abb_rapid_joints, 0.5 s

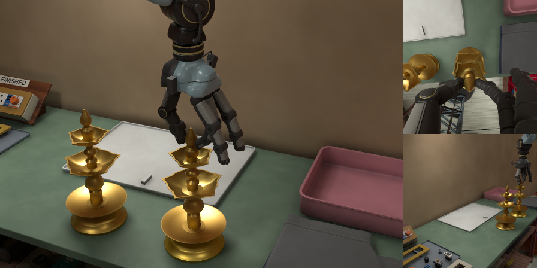R joints -33 19 -39 114 15 52 59, 619 3 279, 0 0 -100, 30 -95 0, 20, tips 0 -24 175, 30 96 176, 0 20 177, -30 95 176. Torso joints 486. Base. Camera 47 -746 780, 55 69 -46, 78 -63 -2
MoveAbsJ [-33.0,18.9,-38.7,114.1,15.1,51.7,58.8], vmax, fine, tool0;
g_MoveTo 20.1;
Set_thumb [0.0,-23.5,175.3];
Set_index [30.3,95.9,176.1];
Set_middle [0.0,19.9,177.2];
Set_ring [-30.3,95.4,175.8];
Set_torso [486.2];
Set_base [0.0,0.0,0.0];

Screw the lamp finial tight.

MoveAbsJ [-33.6,19.7,-39.8,114.2,16.1,51.2,64.1], vmax, fine, tool0;
g_MoveTo 4.9;
Set_thumb [0.0,5.4,161.6];
Set_index [30.3,95.8,176.2];
Set_middle [0.0,-21.3,154.4];
Set_ring [-30.3,95.0,176.0];
